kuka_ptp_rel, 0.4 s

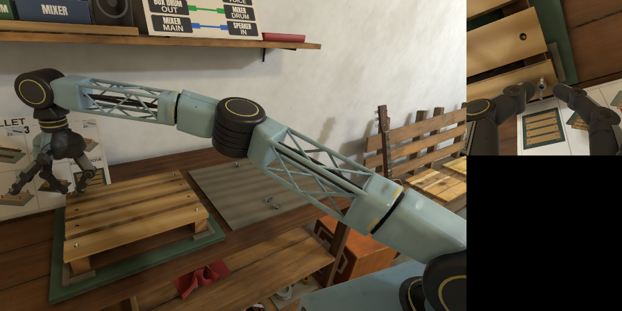R joints -27 77 86 45 -78 96 -7, 653 685 120, 1 0 -100, 18 98 0, 22, tips 0 -24 176, 30 124 157, 0 22 178, -30 125 157. Torso joints 406. Base. Camera -59 470 546, 84 -32 -45, -33 -94 6

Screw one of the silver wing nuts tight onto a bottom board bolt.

PTP_REL {A1 6.20, A2 -0.90, A3 1.72, A4 10.30, A5 0.59, A6 -0.39, A7 -1.13}
GRIP(22.4)
